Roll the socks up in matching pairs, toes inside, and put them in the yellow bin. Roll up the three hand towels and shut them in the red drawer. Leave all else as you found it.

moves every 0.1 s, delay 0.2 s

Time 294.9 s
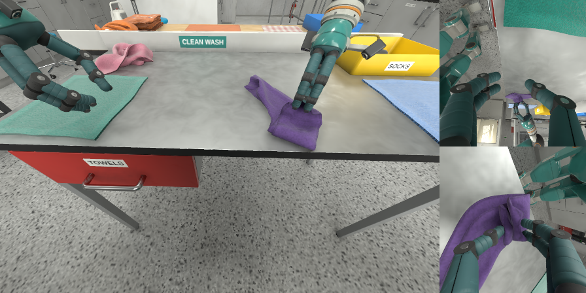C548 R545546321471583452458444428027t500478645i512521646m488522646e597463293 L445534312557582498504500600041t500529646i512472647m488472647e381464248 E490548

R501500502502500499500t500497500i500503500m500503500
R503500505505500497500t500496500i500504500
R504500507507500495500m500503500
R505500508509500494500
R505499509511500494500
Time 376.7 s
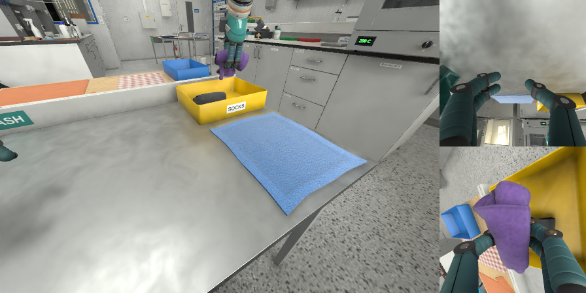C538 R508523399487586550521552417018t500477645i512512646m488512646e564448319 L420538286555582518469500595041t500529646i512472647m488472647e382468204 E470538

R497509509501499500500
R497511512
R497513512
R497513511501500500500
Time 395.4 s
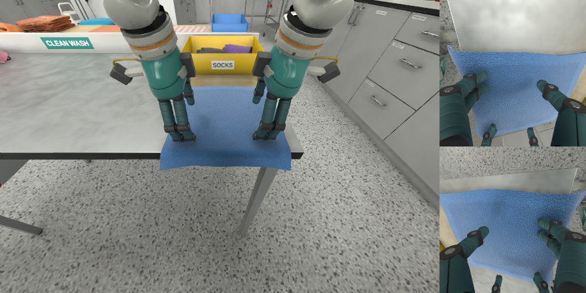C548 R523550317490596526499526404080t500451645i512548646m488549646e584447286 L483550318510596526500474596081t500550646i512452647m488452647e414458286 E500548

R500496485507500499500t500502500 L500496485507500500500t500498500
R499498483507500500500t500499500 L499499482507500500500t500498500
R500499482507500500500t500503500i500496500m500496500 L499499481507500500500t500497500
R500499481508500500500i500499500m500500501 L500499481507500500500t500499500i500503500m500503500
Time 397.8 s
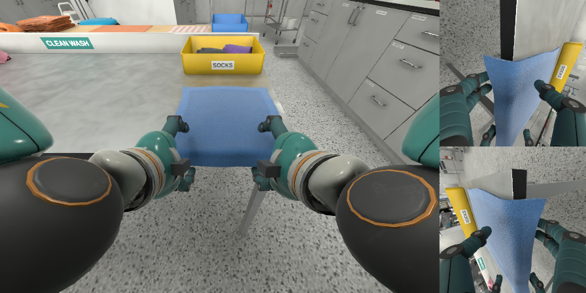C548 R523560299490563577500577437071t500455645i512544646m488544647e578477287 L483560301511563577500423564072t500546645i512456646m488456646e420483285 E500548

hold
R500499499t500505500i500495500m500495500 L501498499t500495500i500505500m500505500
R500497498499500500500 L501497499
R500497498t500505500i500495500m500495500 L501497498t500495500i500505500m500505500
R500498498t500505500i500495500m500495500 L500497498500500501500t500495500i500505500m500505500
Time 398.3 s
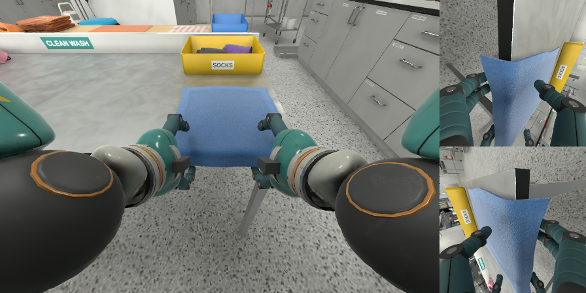C548 R523559300490563577500577437071t500455645i512543646m488544647e578476287 L483560302511564576500423564072t500545645i512456646m488456646e420483285 E500548

R500498497t500505500i500495500m500495500 L500497498t500495500i500505500m500505500
R500497497t500505500i500495500m500495500 L500497498t500495500i500505500m500505500
R500497498t500505500i500495500m500495500 L500497497t500495500i500505500m500505500
R500497498t500505500i500495500m500495500 L500497497t500495500i500505500m500505500
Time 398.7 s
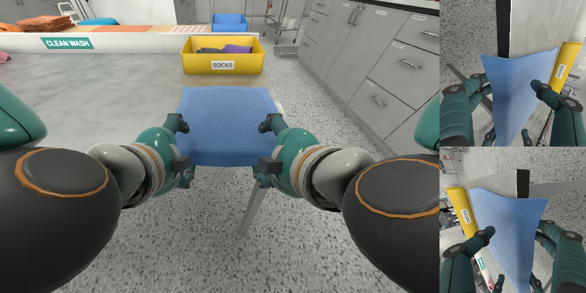C548 R523558299490564576500577436058t500462645i512537646m488537647e578475287 L483558301510564576500423564058t500538646i512463646m488463646e420482285 E500548

R500497497t500505500i500495500m500495500 L500498497t500495500i500505500m500505500
R501498497t500505500i500495500m500495500 L500498498t500495500i500505500m500505500
R500498497t500505500i500495500m500495500 L500497497t500495500i500505500m500505500
R500497497t500505500i500495500m500495500 L500497497t500495500i500505500m500505500
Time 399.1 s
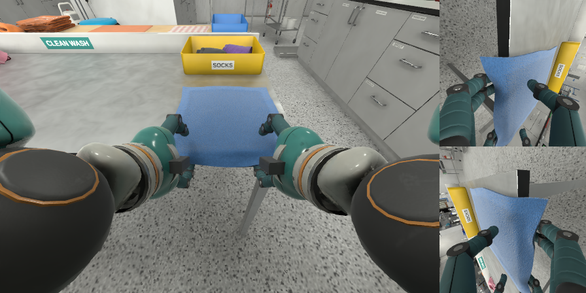C548 R523556298490564576500577436047t500468646i512531647m488532647e578475287 L483557300510564576500423564047t500533646i512468646m488468646e420482285 E500548

R500497497t500505500i500495500m500495500 L500497497t500495500i500505500m500505500
R500497498t500505500i500495500m500495500 L500498497t500495500i500505500m500505500
R500498497t500505500i500495500m500495500 L500498497t500495500i500505500m500504500
R500498497t500505500i500495500m500495500 L500498497t500495500i500505500m500504500
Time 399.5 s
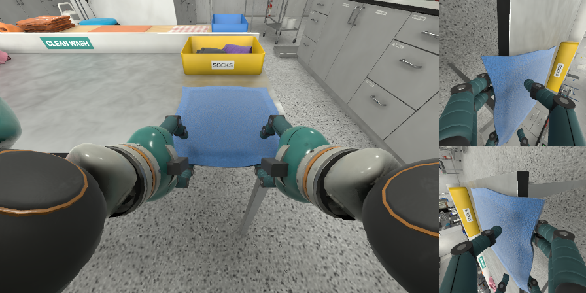C548 R523555297490564576500577436035t500474646i512526647m488526647e578475287 L483556298510564576500423564036t500527646i512474646m488474646e420482285 E500548

R500498497t500505500i500495500m500495500 L500497497t500495500i500505500m500504500
R500497497t500505500i500495500m500495500e496498501 L500497497t500495500i500505500m500504500
R500499497t500505500i500495500m500495500 L500499498t500495500i500505500m500504500
R500501498t500505500i500495500m500495500 L500502498t500495500i500505500m500504500
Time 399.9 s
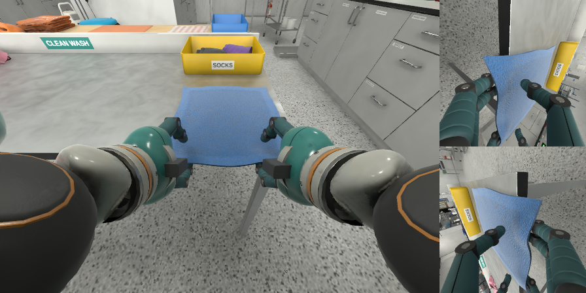C548 R523554295490564576500577436024t500479645i512520647m488521647e578475287 L483554297510564576500423564025t500521646i512480646m488479646e420482285 E500548

R500503498t500505500i500495500m500495500 L500503498t500495500i500505500m500504500
R500503498t500505500i500495500m500495500 L500503498t500495500i500505500m500504500
R500502498t500505500i500495500m500495500 L500502498t500495500i500505500m500504500
R500502498t500505500i500495500m500494500 L500502498t500495500i500505500m500504500
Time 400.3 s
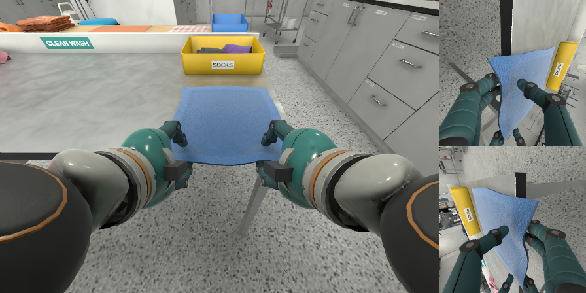C548 R523554294490564576500577436012t500485645i512515647m488515647e577475287 L483555296510564576500423564014t500515646i512485646m488483646e420482285 E500548

R500503498t500505500i500495500m500494500 L500503498t500495500i500505500m500504500
R500503498t500505500i500495500m500494500 L500503498t500495500i500505500m500505500
Rt500505500i500495500m500494500 Lt500495500i500505500m500505500
Rt500507499i500494499m500493499 Lt500494500i500506500m500505500
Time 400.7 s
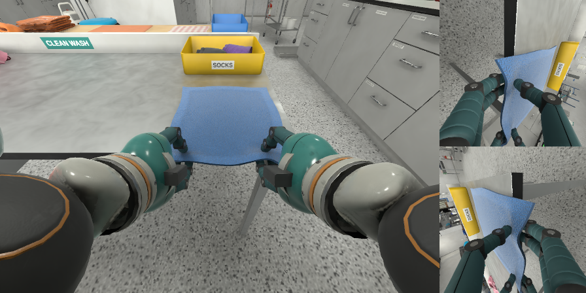C548 R523555294490564576500577436002t500491646i512510647m488509647e577476287 L483556295510564576500423564004t500510646i512490647m488487646e421484285 E500548

Rt500502499i500493499m500492499 Lt500494499i500507499m500505500
Ri500492498 Lt500498499i500508499m500506500
Rt500507497i500495498m500494497 Li500504498m500507499
Rt500513495i500493496m500492496 Lm500507499
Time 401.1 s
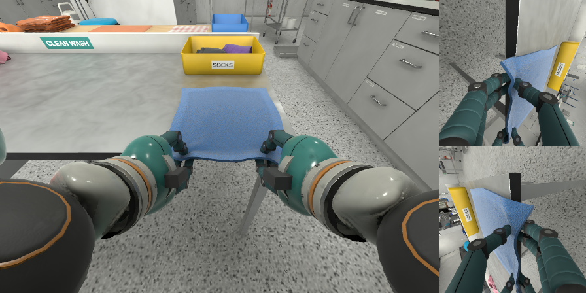C548 R523556293490564576500577436000t500491647i512508648m488507649e577476287 L483556295510564576500423564000t500507647i512492648m488491647e421484285 E500548

Rt500518492i500490495m500489494 Lt500494498i500506498m500503499
Rt500519491i500488494m500487493 Lt500489496i500510497m500506497
Lt500484493i500513495m500510495
Rm500487494 Lt500482491i500515493m500512494
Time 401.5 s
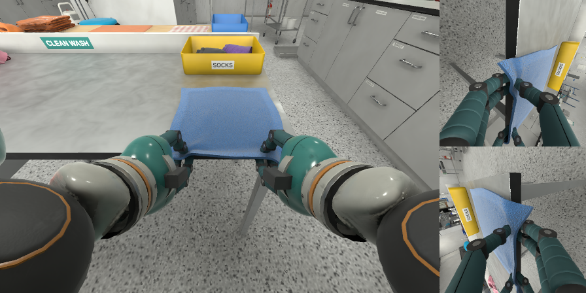C548 R523556293490564576500577436000t500491647i512507648m488506648e577476287 L483556295510564576500423564000t500509647i512493648m488494648e421484285 E500548

Rt500517492
hold
hold
R500497500497500500500 L500496500496500500500
R500493501493500500500 L500492501492500500500
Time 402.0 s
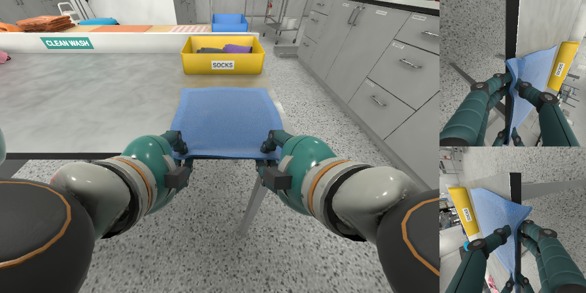C548 R523556293490564576500577436000t500492647i512507647m488506648e577476287 L483556295510564576500423564000t500508647i512495648m488494647e421484285 E500548

R500488502489500500500 L500488501489500500500
R500486502485500500500 L500486501486500500500
R500486502484500500500 L500486501484500500500
R500486502484500500500 L500487502484500500500
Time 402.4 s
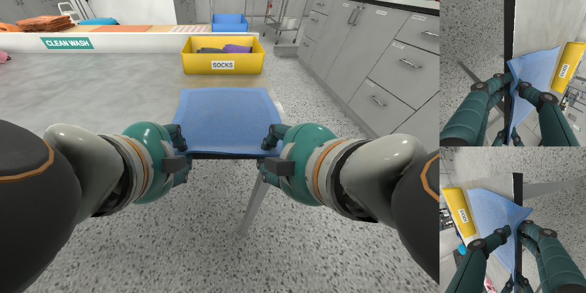C548 R523553294490571570500570429000t500492647i512507647m488506648e580470287 L483553295510571570500430571000t500508647i512495648m488494647e418478286 E500548

R500487503483500500500 L501487502484500500500
R500487503483500500500 L500487503483500500500e491468498
R500488503483500500500 L500488503483500500500e492470497
R501488504483500500500 L500488504483500500500e493474497
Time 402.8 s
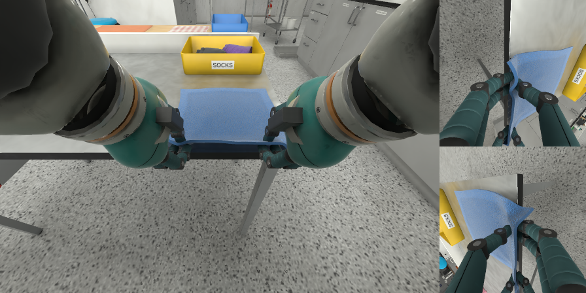C548 R523547294490586551500551414000t500492647i512507647m488506648e586454286 L483548295510586551500449586000t500508647i512495648m488494647e413465286 E500548

R501490504483500499500 L500489504483500500500e495479498
R500491504483500499500 L500490505484500500500
R500491505483500500500e498482496 L500491505484500500500
R501493505483500500500e499489497 L500493505483500500500
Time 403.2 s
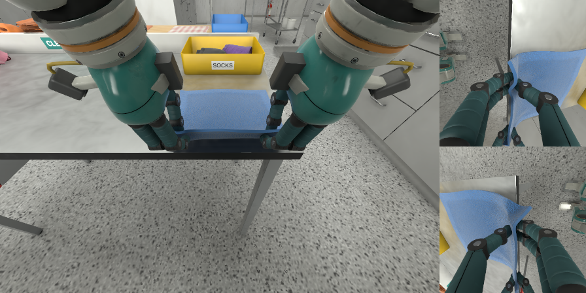C548 R523543295490596528500528404000t500493646i512507647m488507648e588442283 L483543296510596528500472596000t500507646i512495648m488494647e411454285 E500548

R501495506483500500500e500498499 L500495506483500500500
R500497506483501500500e501507502 L500496508483499499500
R500497508483501500500e500513504 L500497509483499499500
R500498510483501501500e499517505 L500498511484499500500
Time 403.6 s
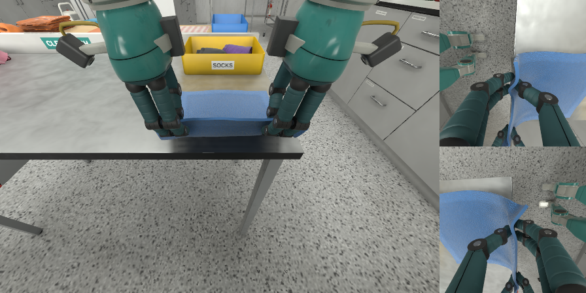C548 R523539297490599504500504400000t500493646i512507648m488507648e587438282 L484540298510599503500497600000t500507646i512495648m488493647e411451284 E500548

R500498511484501501500e496518505 L500498512485499500500
R501500511484501501500e493520506 L500500512485499500500
R500502512486502501500 L500502513486498499500
R500505513487504500500 L500505514487496499500
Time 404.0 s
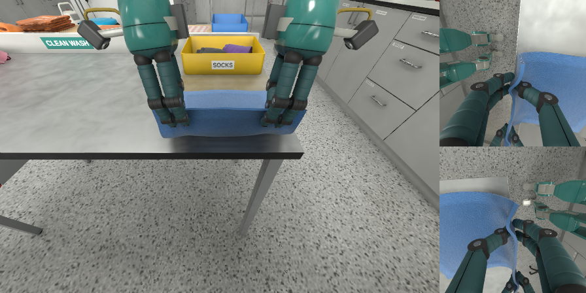C548 R523538301489597480498479402000t500493646i512507648m488507648e587444284 L484538303511597479498521598000t500507646i512495648m488493647e414455286 E500548

R500507514488504500500 L500507515488496500500
R501508513488503501500 L500508514488497500500
R501509512489503501500 L500508513489497499500
R500509512490502501500 L499509513490498499500
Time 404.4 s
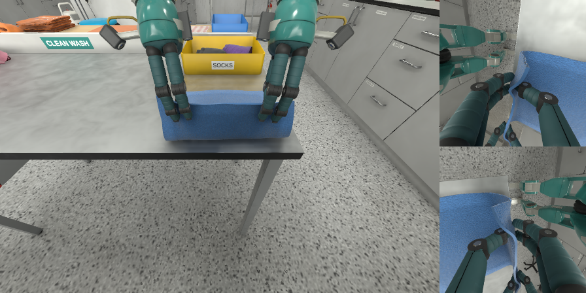C548 R523540307487591461494460409000t500493646i512507648m488507648e582454287 L484540308513591460494541591000t500507646i512495648m488493648e420463288 E500548

R500510511490501501500 L499510512491499499500
R500511510490501501500 L500512511491499499500
R500512510492501500500 L500512511492499500500
R501511509494500500500 L500512509494500500500
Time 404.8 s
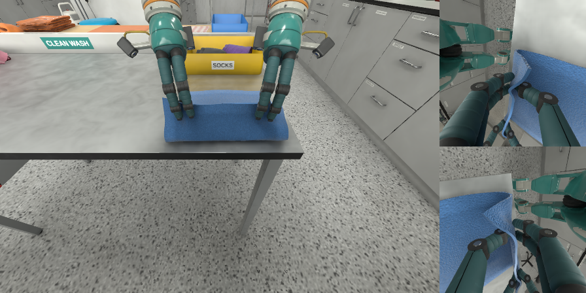C548 R523543312484583447492445417000t500493646i512507648m488507648e574465289 L483544313515583446493555583000t500507646i512495648m488493648e430471289 E500548

R500509506495500501500 L500509507496500500500
R500507503 L500507505497500500500
R500504501499500500500 L500504502499500500500
L500502500
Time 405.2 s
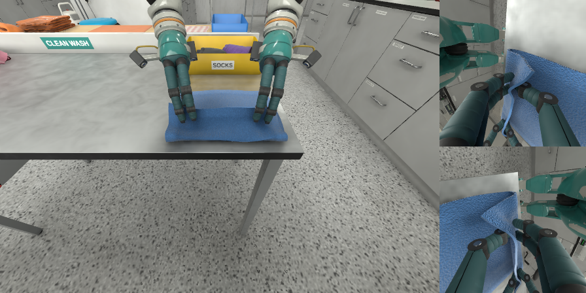C548 R523547315483577439492437423000t500494646i512507648m488507648e562475289 L484548316516577439493563577000t500507646i512495648m488493648e444480288 E500548

hold
hold
hold
hold
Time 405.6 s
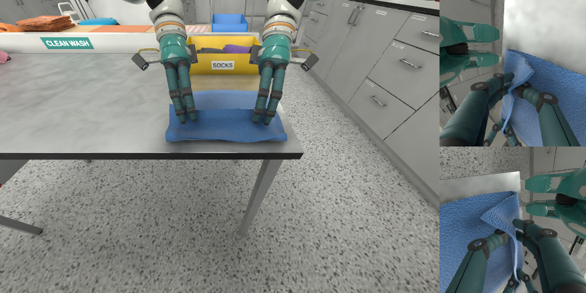C548 R523549316483576437492436424000t500494646i512507648m488507648e560477289 L484549317517576437493564576000t500507646i512495648m488493648e448481288 E500548

hold
hold
hold
hold
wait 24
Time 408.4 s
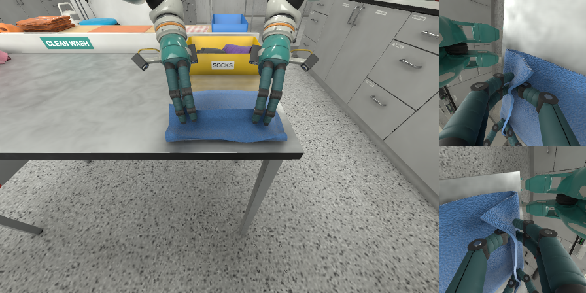C548 R523549316483576438492436424000t500494646i512507648m488507648e561477289 L484549317517576438492564576000t500507646i512494648m488493648e447481288 E500548

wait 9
R500500501501500500500 L500499501501500500500
R500499501502500500500t500509495i500493496m500492495 L500498501502500500500t500491495i500508495m500506496
R500498501502500500500t500495498i500505498m500505498 L500498501502500500500t500505498i500494497m500494498
R500498502503500499500t500484499i500514499m500514498 L500498501503500500500t500516499i500485498m500486499
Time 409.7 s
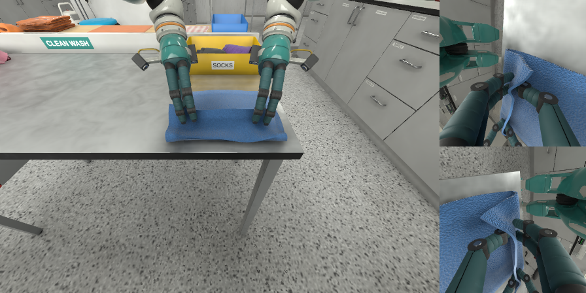C548 R523549316483577438492436423000t500494646i512507648m488507648e561477289 L484549317516577438492564577000t500507646i512494648m488493648e447481288 E500548

R500499503505500499500t500482500i500515500m500516499 L500499502505500501500t500518500i500483499m500484500
R500499504508499499500t500485501i500513501m500514500e513483502 L499499504508500501500t500515501
R500499505512499499500t500494500i500506500m500507500e517478502 L500499505511501501500t500506500i500493500m500494500e479482503
R500498507515498499500e519476501 L500498507514502501500t500502500i500498500
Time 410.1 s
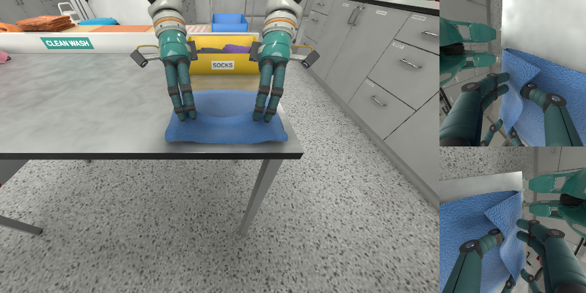C548 R523548317484580442492440420018t500482645i512517646m488517646e564474289 L484548318516580442492560580018t500518645i512484646m488483646e442478289 E500548

R500496509516497499500 L501496508516503501500
R500496508515497499500 L500496507515503501500
R500493508514497499500 L500493507514503501500
R500491506513497499500 L500491505513503500500
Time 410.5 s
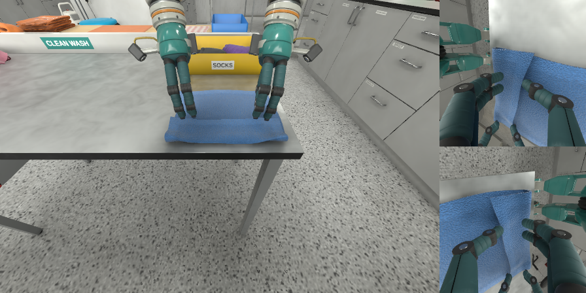C548 R523548320487590459494458409030t500476645i512523647m488523646e571464290 L484548321513590459494542590031t500525645i512477646m488477646e433470290 E500548

R500490501512497500500 L500490500512503500500
R500489497511497500500 L500489497511502501500
R500491495509498500500e509479496 L500491495509502501500
R500493495506499500500 L500493494506502500500
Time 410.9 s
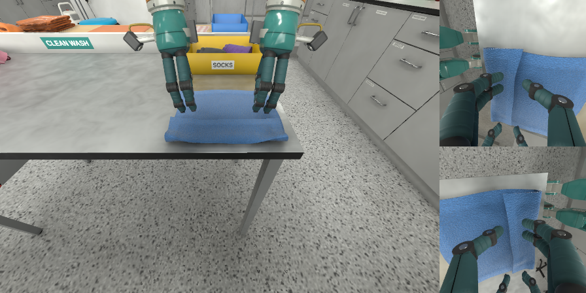C548 R523544322489597477498477403030t500476645i512523646m488523646e577455288 L484544324511597477498523597031t500525645i512477646m488477646e425463289 E500548

R500496496
L500499499
hold
R500500501500500500500
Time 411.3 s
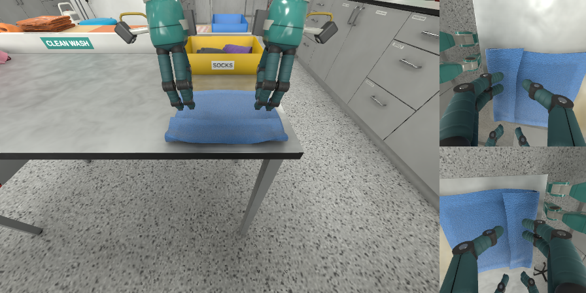C548 R523541321490599486500486401030t500476645i512523646m488523646e580449287 L484542322510599486501514599031t500525645i512477646m488477646e421458288 E500548

R500500500t500495500i500505500m500505500 Lt500505500i500495500m500495500
R500500498501500500500t500486500i500513500m500513500 L500500498501500500500t500513500i500487500m500486500
R500501496502500500500t500479500i500521500m500521500 L500501496502500500500t500521500i500479500m500479500
R500502494504500500500t500474500i500526500m500526500 L500502494504500500500t500525500i500474500m500474500
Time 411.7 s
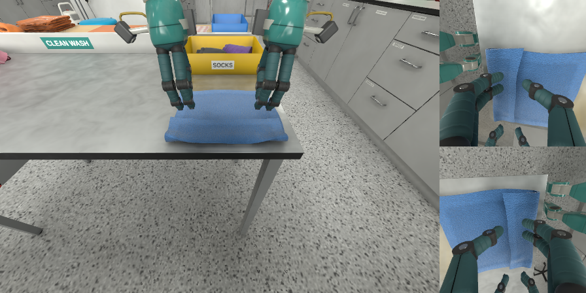C548 R523541320490599487500486401032t500475645i512524646m488524646e580449287 L484542322510599486501514599032t500525645i512476646m488476646e421458288 E500548

R500503492505500500500i500520500m500520500 L499503492504500500500t500520500i500479500m500480500e494492498
R500503492505500500500t500488500 L499503492504500500500
R500502493504500500500 L500503493505500500500
R500503494504500500500 L500503493505500500500
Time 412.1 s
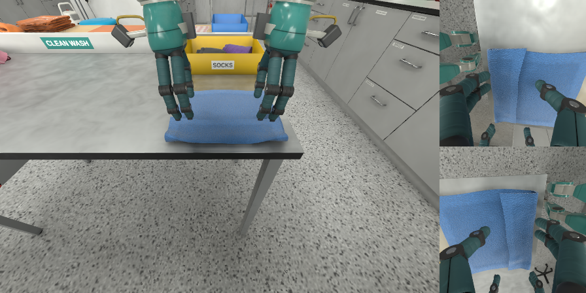C548 R523542318490599492500492400082t500450646i512549647m488549647e582446286 L484542320510599491501509600082t500550646i512451647m488451647e419456288 E500548

R500504495505500500500i500501500 L500503494505500500500
R500504496505500500500 L500504495504500500500
R500504496504500500500 L500505496503500500500
R500505497 L500505497502500500500
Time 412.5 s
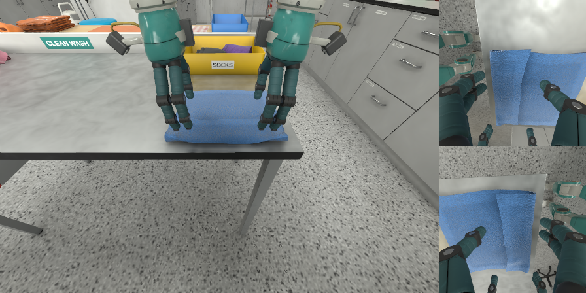C548 R523543315490599498500498400091t500445646i512553647m488553646e583444285 L483544317510599499501501600092t500555645i512446647m488446647e417454287 E500548

R500505498 L500505498
R500506498 L500506499
R500506499e496500501 L500506499
R500507499 L500506499
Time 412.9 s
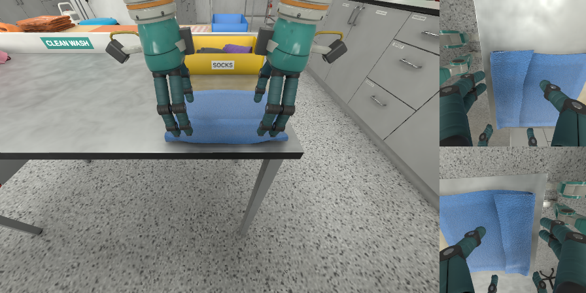C548 R523545314489599502500502400091t500445646i512553647m488553646e583444285 L483546316510599502501498600092t500555645i512446647m488446647e416454287 E500548

R500506499501500500500 L500507499
R501508499 L500508498
R500508499 L500508499
R500508499 L500508499501500500500
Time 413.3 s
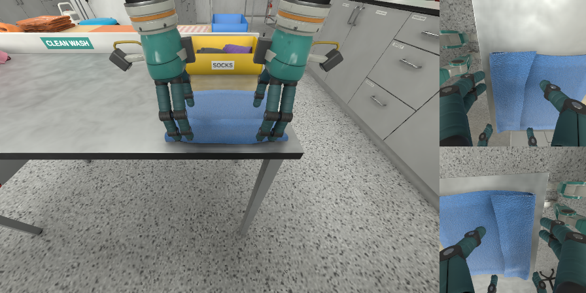C548 R523548313490599502500502400091t500445646i512554647m488553646e581444286 L484549315510599502501498600092t500555645i512446647m488446647e417456287 E500548

R500508500 L500508500
R500507500 L500506500
R500505500 L500504500
L500502500
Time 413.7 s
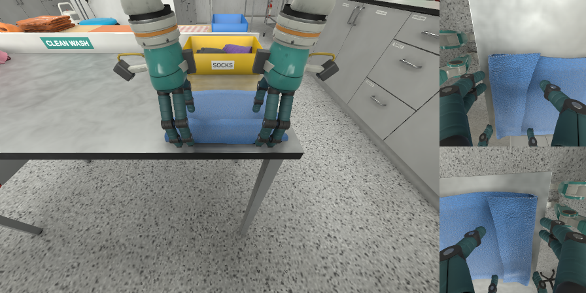C548 R523552313490599503499502400091t500445646i512554647m488553646e581447286 L484552315510599503501497600092t500555645i512446647m488446647e417458287 E500548

L500501500
hold
hold
R500501500498500500500 L500501500498500500500
R500502500497500500500 L500502500496500500500
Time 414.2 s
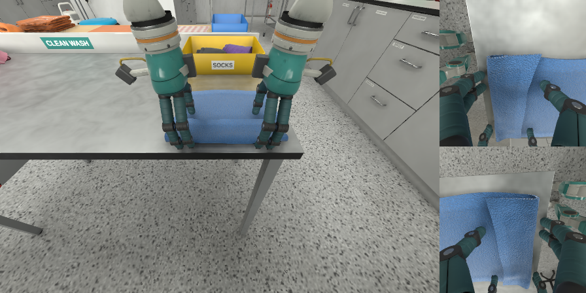C548 R523553313490599503500503400091t500445646i512554647m488553646e581448287 L483553315510599503501497600092t500555645i512446647m488446647e417459287 E500548

hold
R500500500499500500500
hold
hold
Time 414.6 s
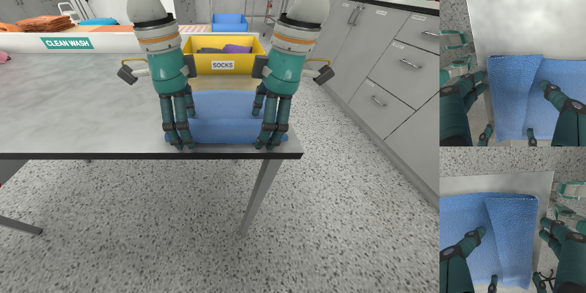C548 R523554313490599500500500400091t500445646i512554647m488553646e581449287 L483554315510599499501501600092t500555645i512446647m488446647e418460287 E500548

R500500499t500505500i500496500m500495500 L500500499t500492500i500504500m500504500
R500500498t500513500i500489500m500488500 L500500498t500485500i500512500m500512500
R500500497i500489500m500488500 L500500497
R500500497i500489500m500490500 L500500497t500492500i500511500m500511500
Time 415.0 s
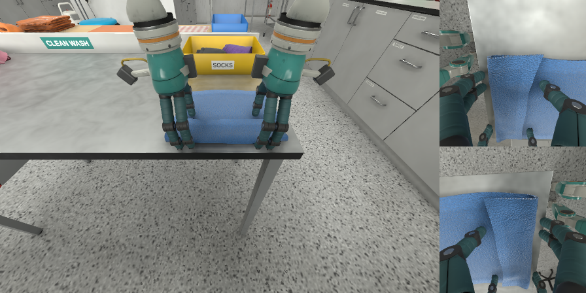C548 R523553313490599499500499400088t500447646i512552647m488552646e581449287 L483554314510599499501501600087t500552645i512447647m488448647e418460287 E500548

R500500497t500504500i500495500 L500500497i500505500m500505500
R500500497t500503500i500496500 L500500497t500502500i500501500m500501500
R500500496t500498500i500496500m500496500 L500500496i500504500m500504500
R500500496t500506499i500489499m500489499 L500500496t500493499i500512499m500512499
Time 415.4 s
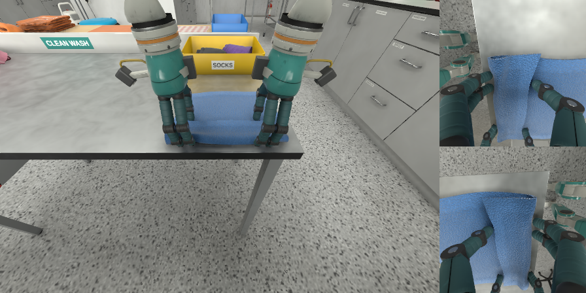C548 R523553311490599499500499400066t500457646i512541647m488540646e581449287 L483554313510599499501501600065t500542646i512459647m488459647e417460287 E500548

R500500497501500500500t500511498i500486498m500485498 L500500497501500500500t500488498i500515498m500515498
R500500497t500512498i500488498 L500500497t500487498i500513498m500513498
Rt500508499i500492499m500491499 Lt500492499i500509499m500509499
R500500499t500504500i500495500m500494500 L500500499t500496500m500506500
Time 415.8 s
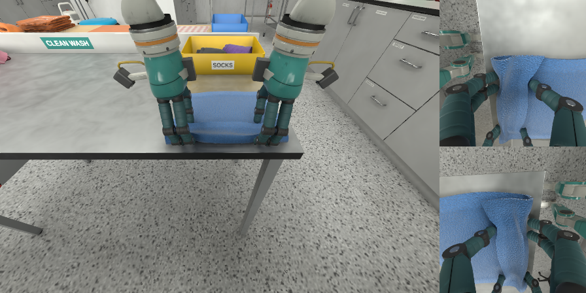C548 R523553310489599500500500400053t500462645i512532646m488532646e581448287 L484554312510599500501500600052t500537645i512468646m488468646e417459287 E500548

Rt500501501m500497501 L500500499t500499501i500503501
Ri500498501m500498501 Lm500502501
Rt500499501 Li500501501
hold
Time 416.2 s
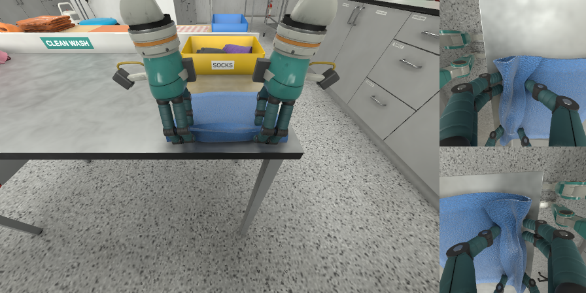C548 R523553309489599500500500400037t500469644i512524645m488523645e581448286 L484554311510599500501500600036t500530644i512476645m488477645e417459287 E500548

hold
R500499501502500500500t500502500i500498500m500498500 L499499501502499500500t500499500i500502500m500502500e500495500
R500499501504500500500t500505499i500496499m500496499 L499499502504499499500t500495499i500505499m500504499e499494500
R500499500t500509498i500493499m500493499 L499499501t500491498i500508498m500507498
R500500498502500500500t500510498i500492499m500492499 L499499498502500500500t500491498i500508498m500507498
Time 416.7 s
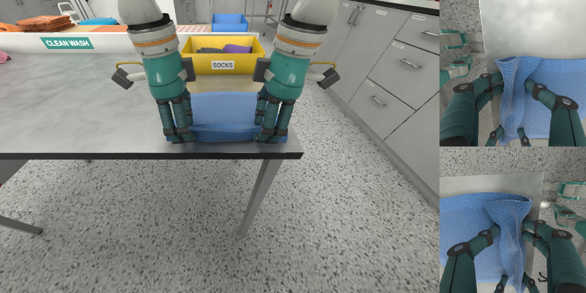C548 R523553310490599502500502400036t500469645i512523646m488522646e581447286 L483553311510599502500498600035t500530645i512477646m488478646e417458287 E500548

R500500497502500500500i500493499m500493499 L500499498502500500500t500492499i500507499m500507499
R500500497502500500500t500507499i500494499m500494499e496494500 L501500497502500500500t500494499i500505499m500505499
R500500497503500500500t500506499i500494499m500494499 L500500496502500500500i500504500m500505500
R500499497503500499500t500506499i500495499m500494499 L500500497503500500500t500495500i500505500m500505500
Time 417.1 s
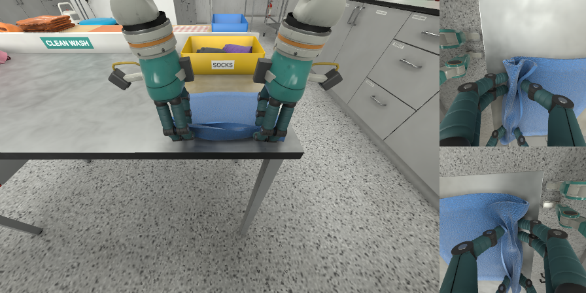C548 R523553309489599505500505400020t500478643i512515645m488514645e581446286 L483553311511599506500494600018t500520643i512486644m488486644e416457287 E500548

R500500497503500499500t500505499i500495499m500495499 L500500497503500500500
R500500498504500500500t500505499i500495499m500495499 L500500497504500500500t500495499i500505499m500504499
R500500497505500500500t500506499i500495499 L499500497505500500500t500494499i500505499m500505499
R501500497506500500500i500495499 L499500496505500501500t500494498i500505499m500505499
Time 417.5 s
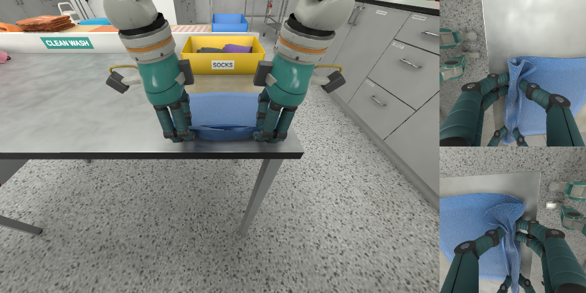C548 R523553308490599509500509400013t500481643i512512645m488510644e580443286 L483553310511599509500491600012t500518643i512489645m488489645e416456287 E500548

R500500496507500500500m500496499 L499500496506500501500
R500500497507500500500t500506498i500494498m500495499 L500500497507500500500t500494498i500505499m500505499
R500500499505500500500 L500500499506500500500
R500500500503500500500t500507498m500495499 L500500500504500500500
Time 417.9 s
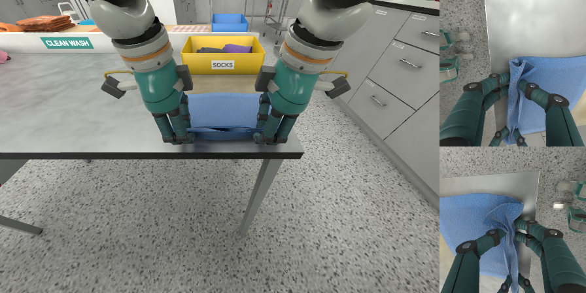C548 R523553306490598519500519402010t500482644i512511645m488509644e579442286 L483553308510598519500481598008t500517644i512491645m488492644e415455287 E500548

R500500500502500500500 Lt500493498i500505499m500505499
hold
Ri500494499m500495499
Lt500492497i500505498m500505498
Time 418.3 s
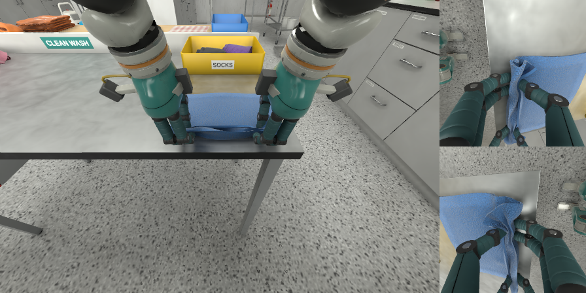C548 R523553306490597523500523403009t500482644i512510645m488508645e580443286 L483553308511597523500476597008t500517644i512492645m488493645e415456286 E500548

hold
R500499501t500503499i500500499m500502500 L500499501499500500500t500497499i500499500m500498500
R500498502499500500500t500495500i500511500m500513501 Lt500506500i500487501m500487501
R500498500t500489501i500518501m500520502e498495499 L500499499t500512501i500480501m500479501
R500499497t500488501i500518501m500520501 L500499496t500513501i500480501m500480501
R500499494t500491501 L500499494i500487501m500487501
